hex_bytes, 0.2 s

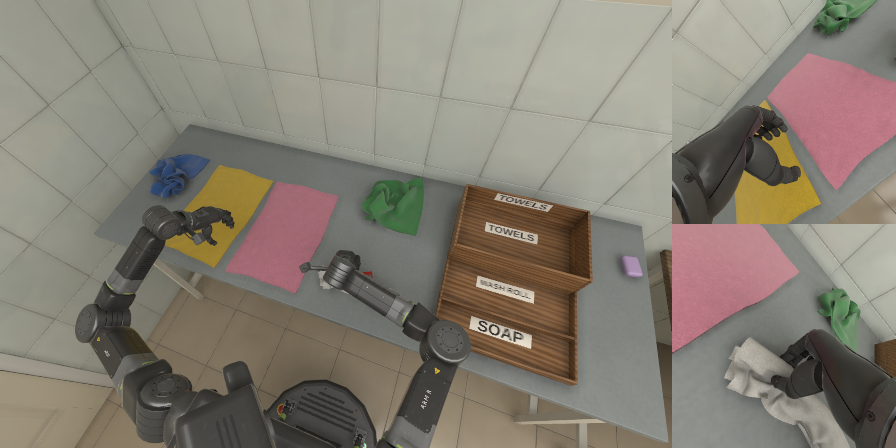R -52 986 432, -2 100 -9, 15 9 98, 9, tips 18 32 125, 21 56 127, 4 55 125, -13 51 122, -28 51 109. L -432 858 527, 0 100 0, -54 0 -84, 59, tips 15 -10 125, 21 -84 125, 4 -84 125, -13 -85 122, -28 -87 109. Base. Camera 1010, -6 84 54, 100 7 0

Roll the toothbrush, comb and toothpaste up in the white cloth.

7FE807801800800800CCC7F27828157FD87580C7FD86580780389A8077FF84A800800800800800800800611800800800800800800800800800800800800800800800800800800
